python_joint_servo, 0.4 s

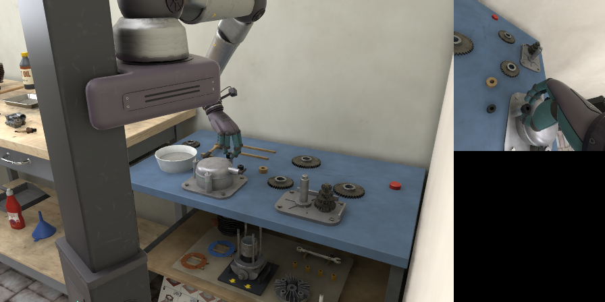R joints -18 92 42 70 104 -81 -5, 445 237 90, 0 0 -100, -3 -100 0, 28, tips 15 25 125, 23 68 125, 6 68 125, -10 41 63, -22 39 57. Torso joints 949. Base. Camera -314 -638 572, 60 70 -38, 76 -65 -1
arm.servo_j([-0.310, 1.611, 0.724, 1.220, 1.813, -1.409, -0.086])
arm.gripper.move(0.028)
arm.move_thumb(0.015, 0.025, 0.125)
arm.move_index(0.023, 0.068, 0.125)
arm.move_middle(0.006, 0.068, 0.125)
arm.move_ring(-0.010, 0.041, 0.063)
arm.move_little(-0.022, 0.039, 0.057)
torso.move(0.949)
base.move(0.000, 0.000, 0.000)

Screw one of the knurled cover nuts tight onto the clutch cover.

arm.servo_j([-0.347, 1.468, 0.537, 1.612, 1.271, -1.115, -0.348])
arm.move_middle(0.006, 0.067, 0.125)
arm.move_ring(-0.010, 0.040, 0.066)
arm.move_little(-0.021, 0.040, 0.059)
